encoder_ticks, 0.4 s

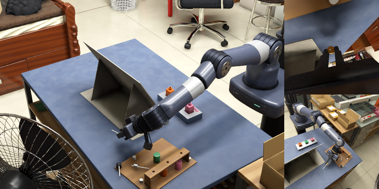R joints -6 84 16 -47 78 -84, 781 -84 56, 17 -70 -70, 98 18 6, 19. Torso joints 432. Base. Camera 1508 997 1150, -50 -65 -57, -79 61 -1
1981,2999,2228,1518,2932,1096,19,432,0,0,2048

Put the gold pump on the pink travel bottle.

2007,2927,2127,1728,3074,948,0,432,0,0,2048
